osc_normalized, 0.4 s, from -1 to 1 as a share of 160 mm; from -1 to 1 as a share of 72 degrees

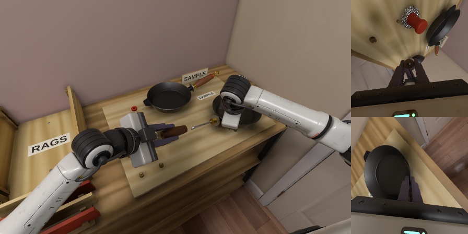R 507 -359 40, 24 -36 -90, -73 55 -41, 5. L 477 -103 114, 41 -72 -56, 86 10 50, 29. Head -16 46. Camera 147 -21 540, 67 -19 -72, -27 -96 0

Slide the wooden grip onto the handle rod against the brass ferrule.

[0.000, 0.000, 0.000, 0.000, 0.000, 0.000, 1.00, 0.022, -0.127, -0.103, -0.047, 0.028, 0.048, 1.00, 0.000, 0.000]
